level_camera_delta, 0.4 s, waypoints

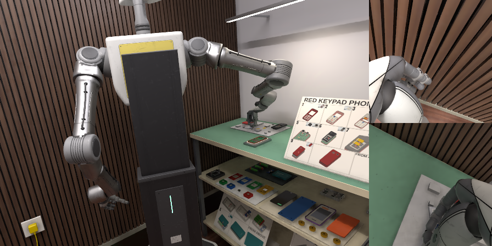R 399 439 1449, -12 99 -6, -43 0 90, 0, tips 18 41 123, 19 59 124, 7 47 73, -11 44 65. L -434 696 1115, 57 66 49, 81 -36 -46, 104, tips 9 10 133, 25 -112 135, 6 -113 135, -11 -113 131. Base. Camera 1319, -3 25 97, 99 11 0

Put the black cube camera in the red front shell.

R500485491500500499500t500504499i500496498m500500500r500500500 L500500500m500500500 B500500500
